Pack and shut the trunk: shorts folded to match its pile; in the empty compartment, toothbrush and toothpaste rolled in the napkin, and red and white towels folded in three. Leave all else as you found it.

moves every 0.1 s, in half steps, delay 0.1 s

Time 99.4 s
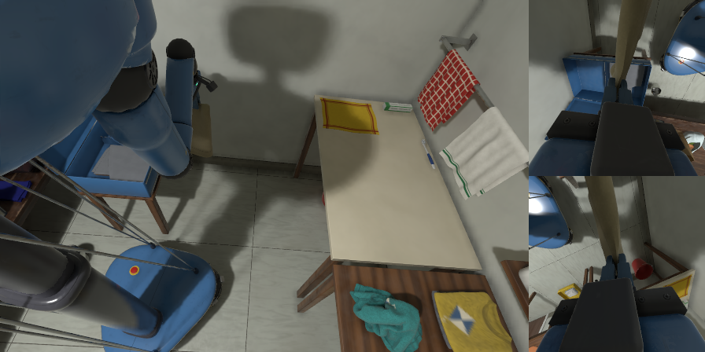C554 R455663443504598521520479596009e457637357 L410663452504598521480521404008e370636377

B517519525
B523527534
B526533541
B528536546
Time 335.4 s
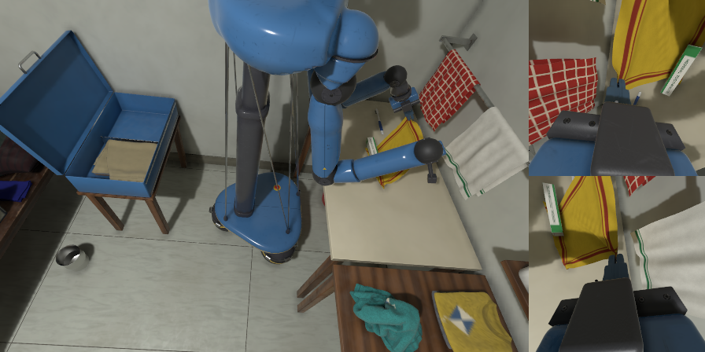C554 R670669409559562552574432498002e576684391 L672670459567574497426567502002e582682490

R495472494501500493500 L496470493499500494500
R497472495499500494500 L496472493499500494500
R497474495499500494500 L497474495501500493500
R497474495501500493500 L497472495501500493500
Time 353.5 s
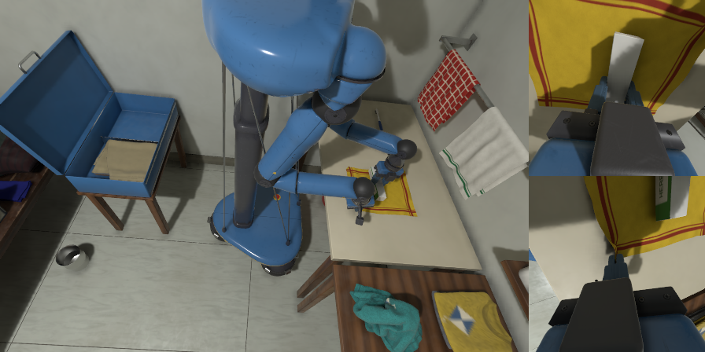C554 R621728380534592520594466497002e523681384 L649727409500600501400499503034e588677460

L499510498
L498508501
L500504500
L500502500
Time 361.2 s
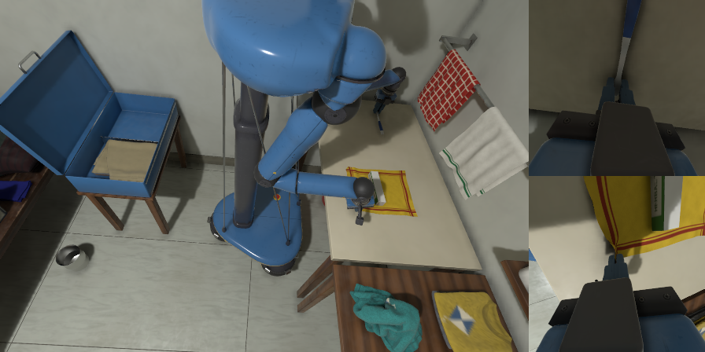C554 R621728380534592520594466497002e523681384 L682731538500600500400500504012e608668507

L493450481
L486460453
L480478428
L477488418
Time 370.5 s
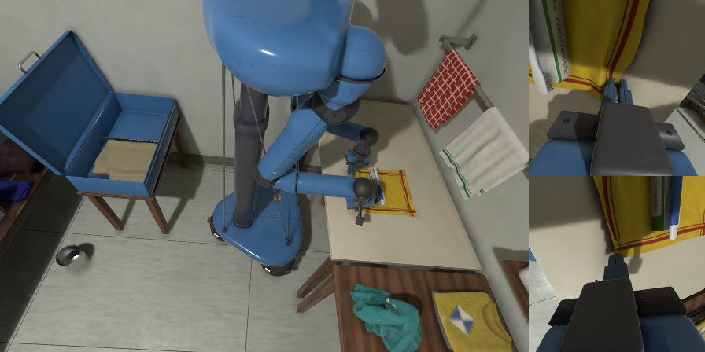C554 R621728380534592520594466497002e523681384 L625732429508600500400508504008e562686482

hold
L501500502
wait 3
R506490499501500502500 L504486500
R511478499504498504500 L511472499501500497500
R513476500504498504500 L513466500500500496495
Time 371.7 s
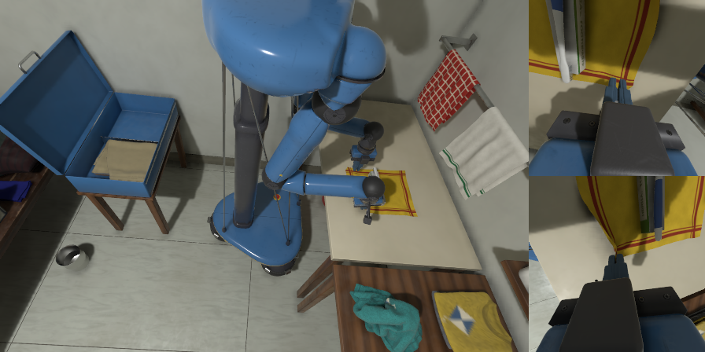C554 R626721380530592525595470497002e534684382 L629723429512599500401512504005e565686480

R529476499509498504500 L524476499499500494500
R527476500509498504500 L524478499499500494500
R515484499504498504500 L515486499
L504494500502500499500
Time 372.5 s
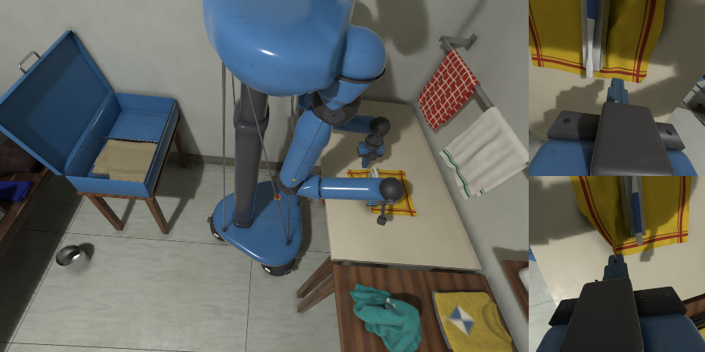C554 R632715380525592532597475497002e544686380 L634717429516599500401516504000e567685478

R489508501497500499500 L476524501501500506500
R488510499496502497500 L471528501501500506500
R487510500496502497500 L471528501499500507500
R487510500 L470528502499500507500
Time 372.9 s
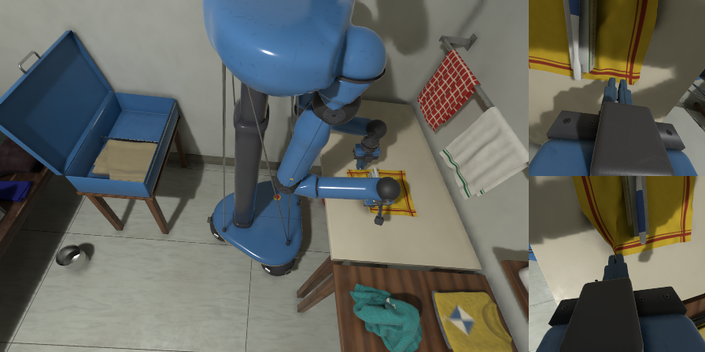C554 R630717380526592530596474496002e539685381 L629723429512599500401512504022e564686480

R491508500497500499500 L471528501499500507500
R496504500 L475528499500500509500
R498500501499500498500 L482528500501500511500
R500500500 L491524500
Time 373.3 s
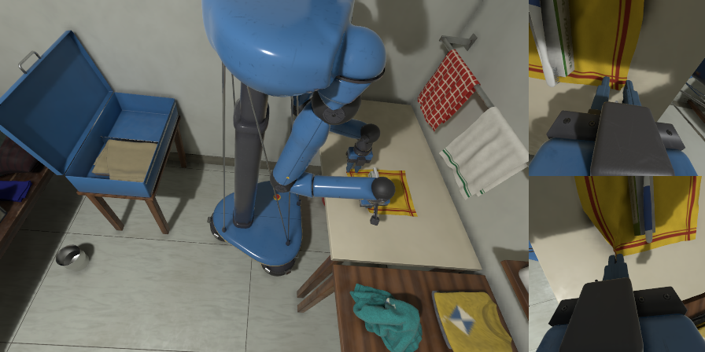C554 R628719380527592528596473497002e537685382 L623729429506600500400506504027e562686482

L497518499
hold
hold
hold
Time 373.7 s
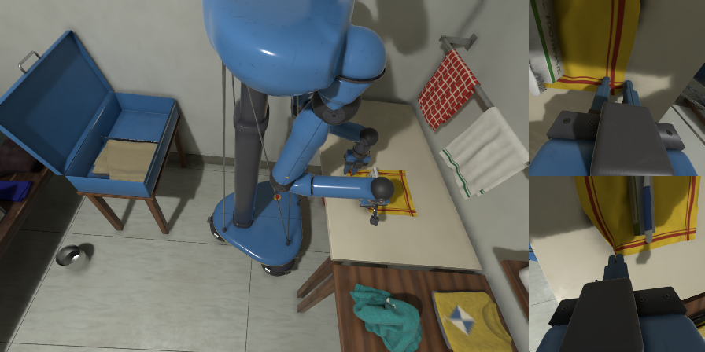C554 R628719380528592528596472497002e537684382 L623732429504600500400504504027e562686482

L503502501500500500497
L504502500
L507500501500500500500
L509500500
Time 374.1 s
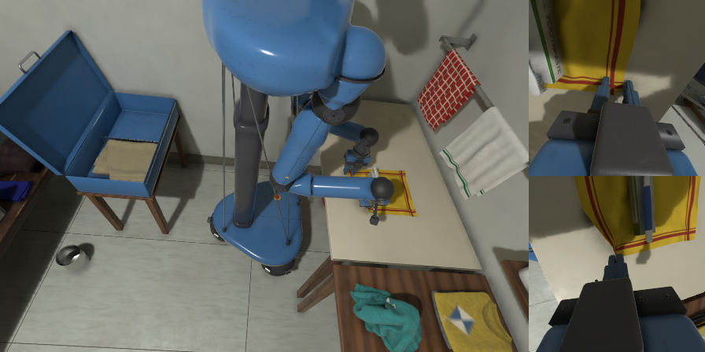C554 R628719380528592528596472497002e537684382 L623732429504600500400504504027e562686482

L506500499499500498497
L504500500
L504500500500500496497
L504500500
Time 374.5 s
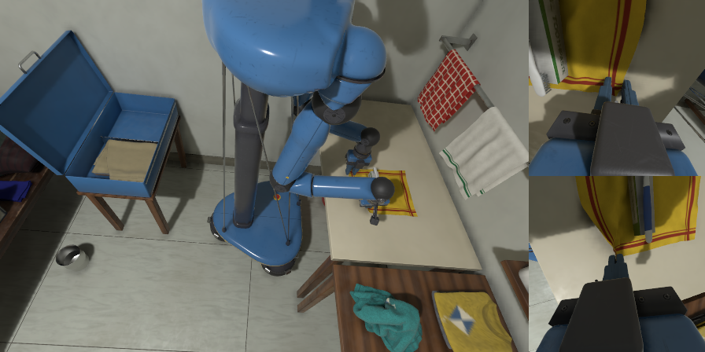C554 R628719380527592528596472497002e537685382 L625732429506600500400506504018e562686482

L504500500501500497497
L507500501
L504500500499500498497
hold
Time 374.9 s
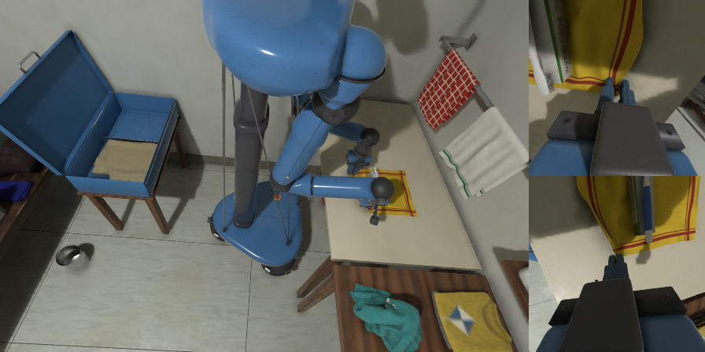C554 R628719380527592528596472497002e537685382 L626732429507600500400507503012e562686482

L500502500500500500497
hold
L500502500500500500497
hold
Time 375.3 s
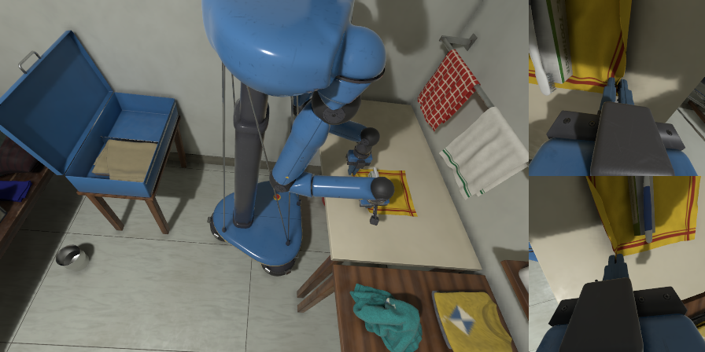C554 R628719380528592528596472497002e537684382 L626732429508600500400508503005e562686481

L498502501501500502497
hold
hold
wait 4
R502498499 L504488503499500498500
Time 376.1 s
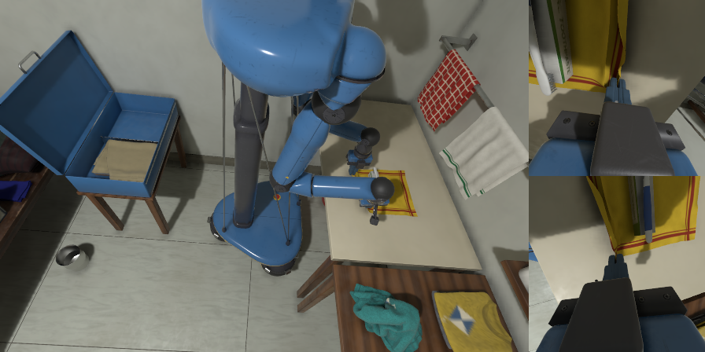C554 R628719380527592528596472497002e537685382 L626732429507600500400507504003e563686481

R504496500 L508476503500500496500
R504496500 L512470501500500496500
R504496500 L513468500500500496500
R511492499504500503500 L521466501499500494500
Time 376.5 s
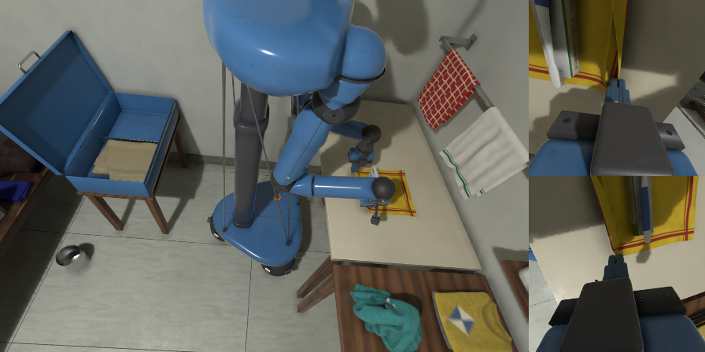C554 R629718380527592528596472497002e538685382 L628727429510600500401510503002e563686481

R518486500506498504500 L529466504500500491500
R521482498506498504500 L536464505500500491500
R522482500507498505500 L536466505501500493500
R527484500508498507500 L535474503
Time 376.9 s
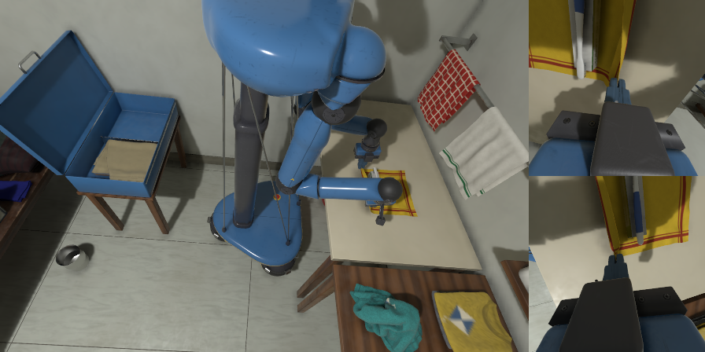C554 R633715379525591532597475497002e546686380 L634719430516599499401516504002e567686478

R532486497511498508500 L534482501501500502500
R534488496512498510500 L535486503500500504500
R533488499511498508500 L532486502500500504500
R520492499 L521490501
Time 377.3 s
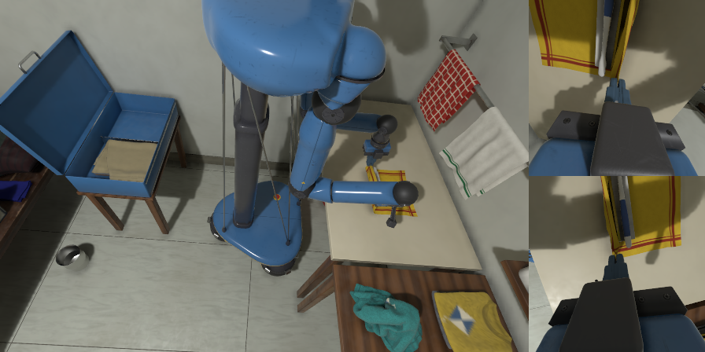C554 R639712379519590539598481496002e556686377 L641715430515599500401515504002e572685475

R504496500501500502500
hold
hold
hold
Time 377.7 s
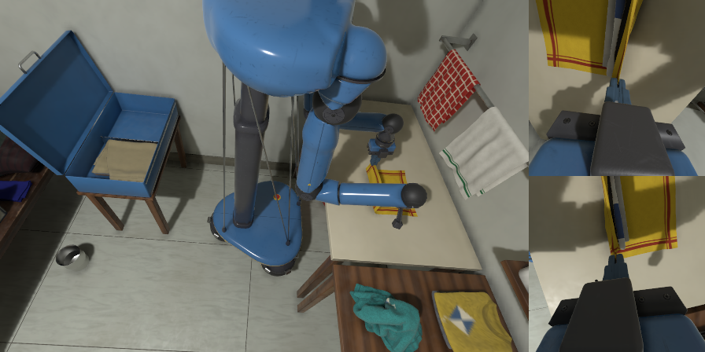C554 R642711379517589542598483496002e560686376 L644714431514599500401514504002e574684474

hold
R502502499
L502502499
L500500500
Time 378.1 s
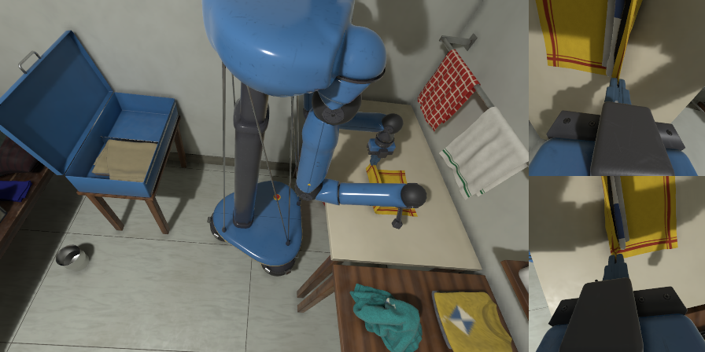C554 R642711379517589542598483496002e560686376 L644714430514599500401514504002e574684474

hold
hold
hold
R509500500501500502500 L507500501501500502500
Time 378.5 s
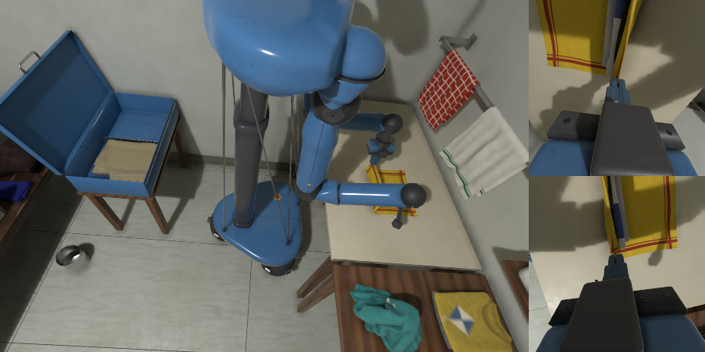C554 R642711379517589541598483496002e560686376 L644714430514599500401514504002e574684474

R520500499500500504500 L516498501500500504500
R522502500500500504500 L519498502500500504500
R524502499500500504500 L519500502500500504500
R521508498499500507500 L519504502501500506500
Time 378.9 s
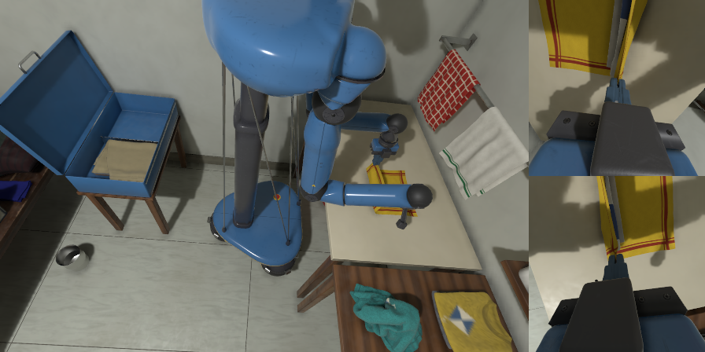C554 R647712379514590542599486496002e565686375 L647714431510599500401510504002e578683472

R521514498500500509500 L517506503499500507500
R521516498501500511500 L517506503500500509500
R521516498499500512500 L516508501502500508500
R520520499499500512500 L515510499502500508500
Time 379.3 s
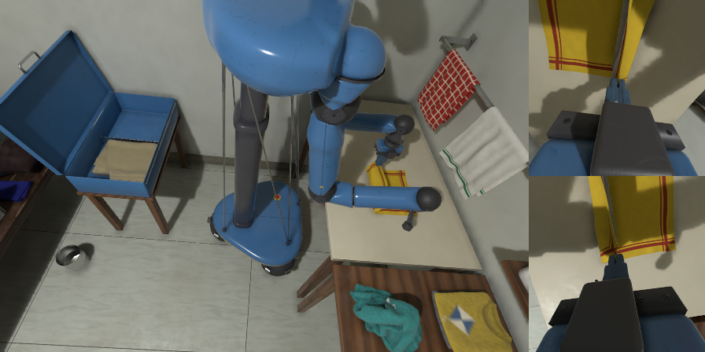C554 R651715379507590542600494497002e573684373 L651716431504600500400504504002e584681470

R515524499500500513500 L513512500500500509500
R513524498500500513500 L512512501500500509500
R511520499499500512500 L509512500500500509500
R506512499499500507500 L505508502
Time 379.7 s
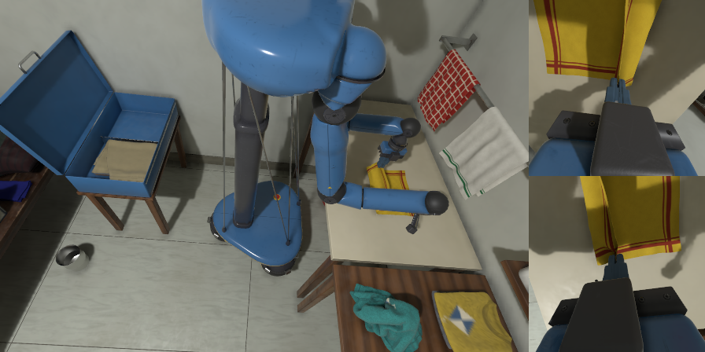C554 R655721379497591542600504497002e579682372 L654719431497600500400497504002e588679468

hold
hold
hold
R499498498500500500511 L498500501502500499511
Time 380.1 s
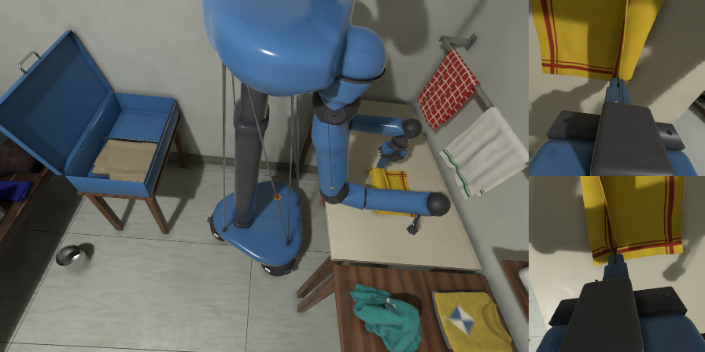C554 R655721379497590542600505497002e580682372 L654719431496600500400496504002e588679469

hold
hold
hold
L500498500
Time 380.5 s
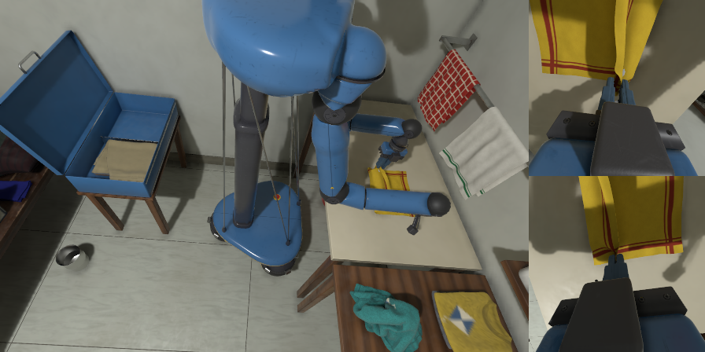C554 R655721379496590543600505497012e580682372 L654719431497600500400497504013e588679469

L500498500
hold
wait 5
R514506502495500498514 L514504497500500500514
R530510501487500496500 L531510496
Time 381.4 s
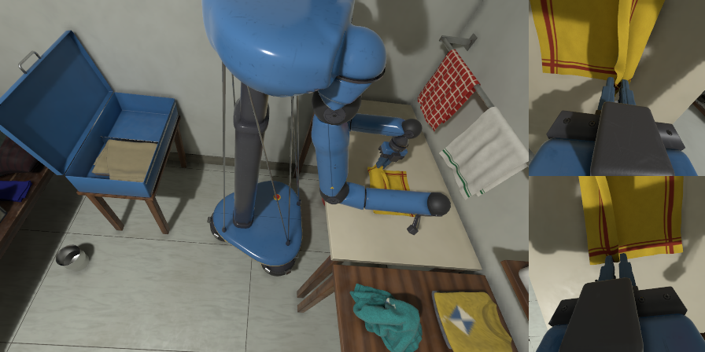C554 R655721379497591542600505497013e581682372 L655719431497600500400497504013e589679468

R536512500481500494500 L539518494498500496500
R537512502480500492500 L539520494499500494500
R534504505482500496500 L536516496
R531494509482500500500 L533508495501500497500
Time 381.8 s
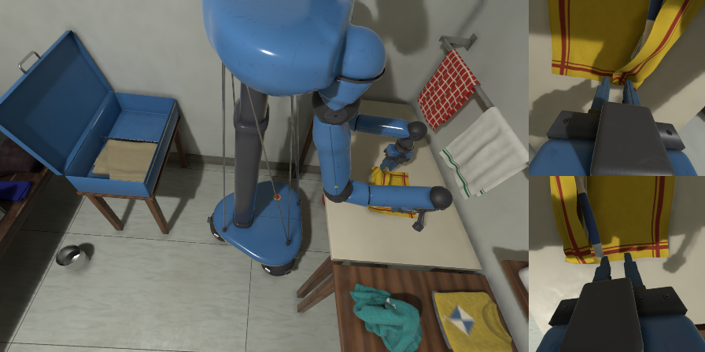C554 R662724379501595531600501497027e584681373 L662721429499600500400499504027e593677467

R530490510482500500500 L533492495
R527490509484500499500 L531490496
R529492508488500499500 L533492495500500496500
R535494507489502496500 L536496496
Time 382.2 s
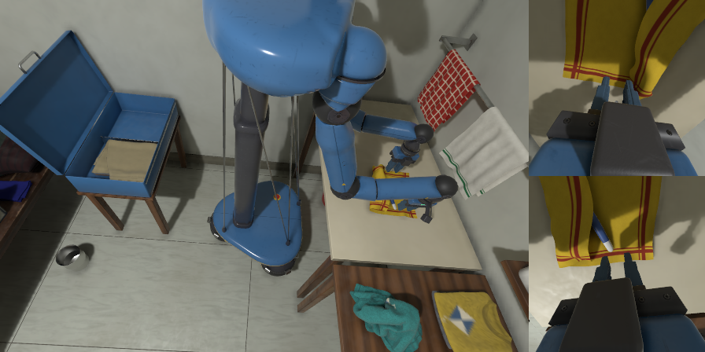C554 R669722381501599517600500497027e591678376 L670722428500600500400500504027e600673464

R537498506487502497500 L538498495498500496500
R538496508487500497500 L539496494500500496500
R538496508489500496500 L538496496
R535496507489500496500 L538496496500500496500
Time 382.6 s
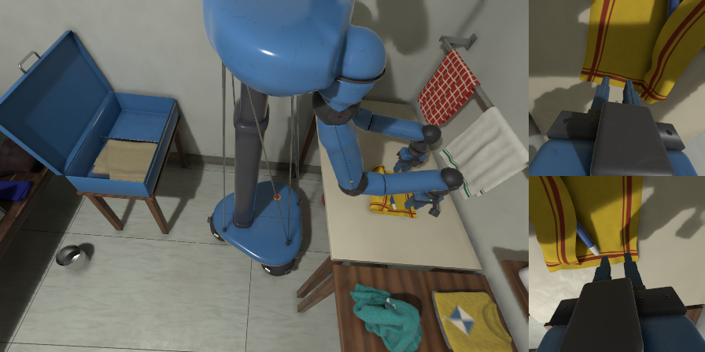C554 R678721383503600508600498496027e598675378 L679721427503600500400503504027e607668462

R534494505489500496500 L538496496
R532496506489500496500 L536496496498500496500
R521498505 L521498496
L506500499
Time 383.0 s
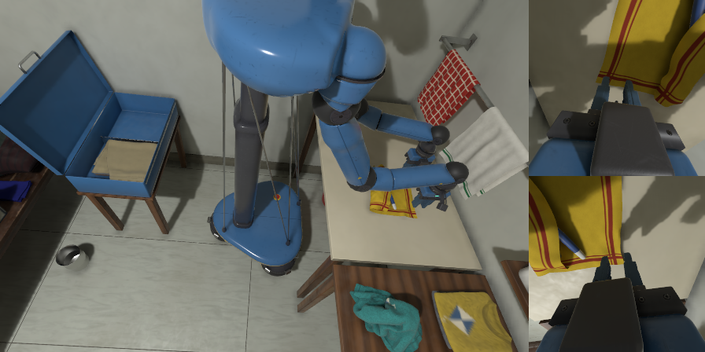C554 R685721384505600500600495497027e603672380 L687721426505600499400505504027e612664460

R500498500
hold
hold
hold
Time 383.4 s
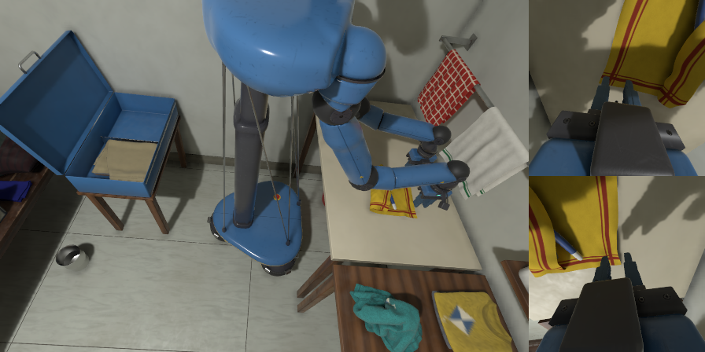C554 R685720384505600500600495496027e603672380 L687721426505600499400505504027e612664460

R483500502499494503500 L487500509492500502540
R468498503499490503500 L473498518482500504540
R462496504499488503500 L469498522478500504540
R460496504500488504500 L470496521478500504538
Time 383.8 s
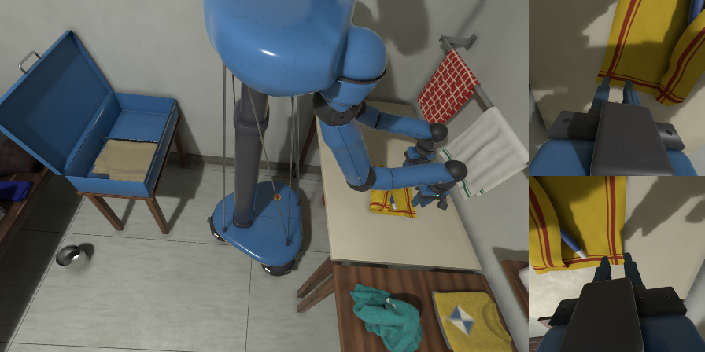C554 R681720384504600500600496501027e599674380 L684720429503600491400503503039e607669466

R462498504501488506500 L470498521477500507500
R465500502500488504500 L472500521477502507500
R470506504499490503500 L473504518477502503500
R471512505499490503500 L472504516476500501500
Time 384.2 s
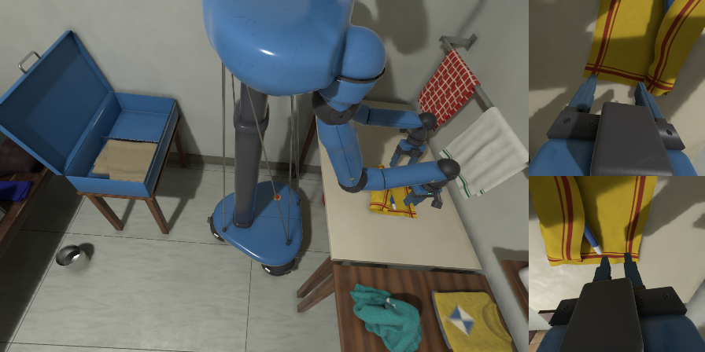C554 R673720385501600500599499511027e593677380 L677720433499596473400500504070e601675473

R472512507500492500500 L472504516474500502500
R474512506500492500500 L475506517474500502500
R474514506500490500500 L475506517474500502500
R478512504500492500500 L476506514476500501500
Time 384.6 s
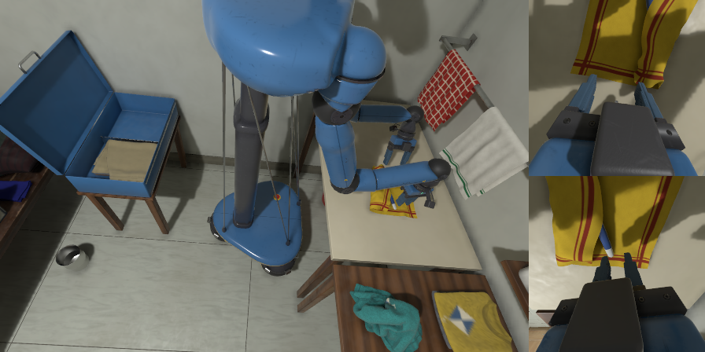C554 R667723387500600500598500518027e588680380 L671721437498589455400500504070e593679479

R486508503 L486502507487500500500
R496500502500498500500 L496500502
hold
R500500500
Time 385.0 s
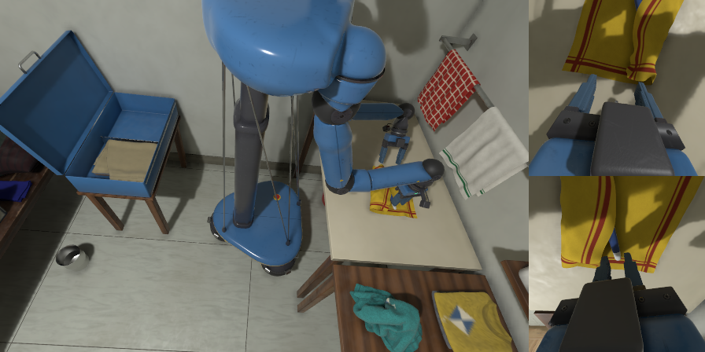C554 R664724387500600500598500521027e586680380 L669722438498585447400500504070e591680481

R500502500
R500514500
R500526500
R500530500
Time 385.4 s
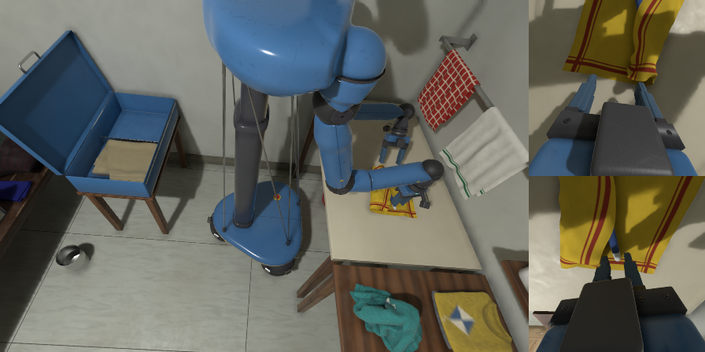C554 R665727387500600500598500521027e586681380 L669722439498585447400500504070e591680481

R500530500
R500518500
hold
hold
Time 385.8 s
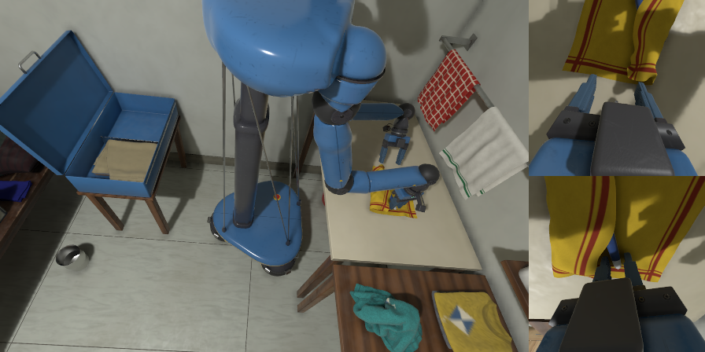C554 R665732387500600500598500521027e585681380 L669722438498585447400500504070e591680481

hold
R498500501500500500495
hold
R500498500500500500495
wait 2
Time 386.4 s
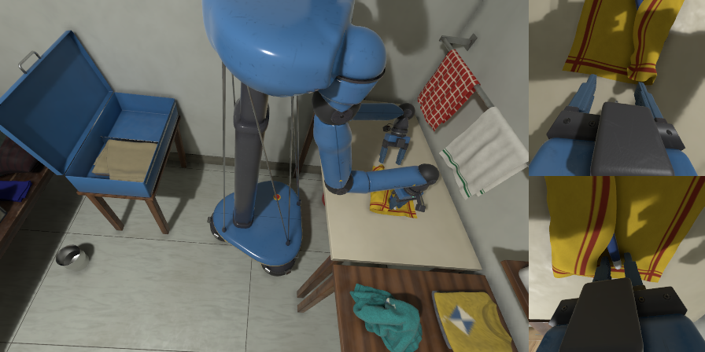C554 R664732387500600500598500521027e585681380 L669722438498585447400500504070e591680481

hold
hold
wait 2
R500500500500500500495
hold
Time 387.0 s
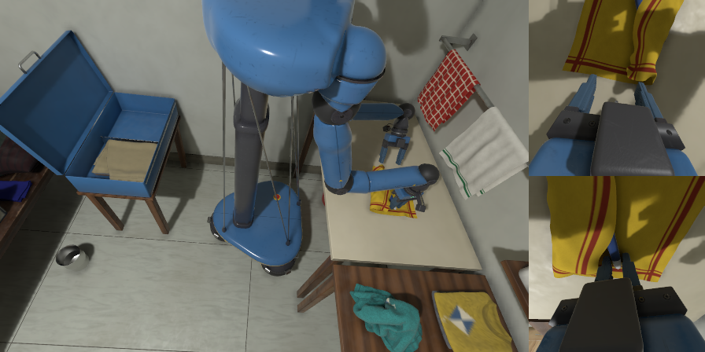C554 R665732387500600500598500521017e585681380 L669722438498585447400500504070e591680481

R500500500500500500495
hold
R500500500500500500495
hold
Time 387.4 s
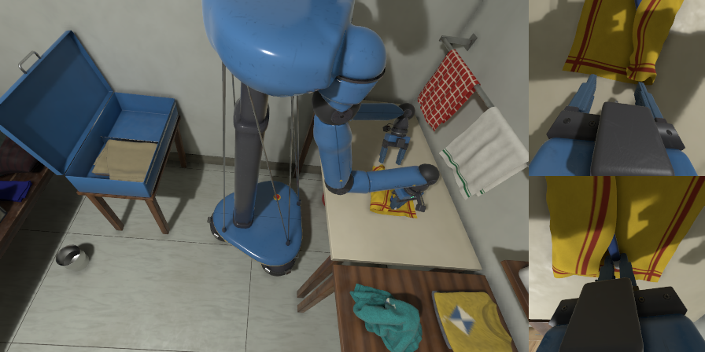C554 R665732387500600500598500521014e585681380 L669722438498585447400500504070e591680481

hold
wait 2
R497498499500506500500
R496496500500512500500
R494496501500514500500
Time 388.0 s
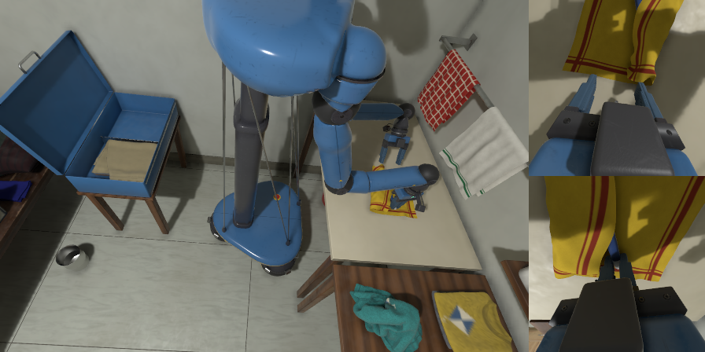C554 R664731387500600500599500516014e585681380 L669722438498585447400500504070e591680481

R494496501500514500500
R494498501500518500500
R493500499500522500500
R496500500500516500500
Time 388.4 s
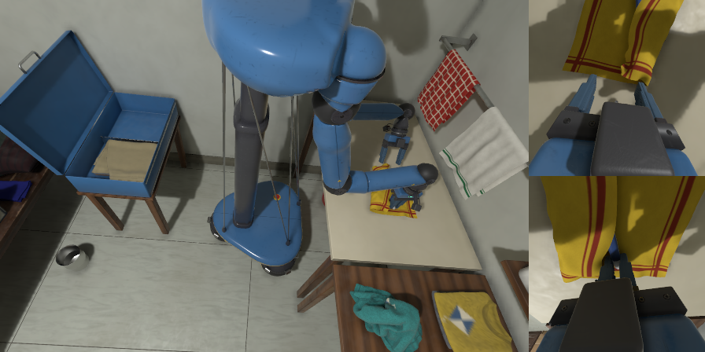C554 R663731387500600500600500502014e583681380 L669722439498585447400500504070e591680481

hold
hold
hold
R496498500496508500500
R489498501489516501500
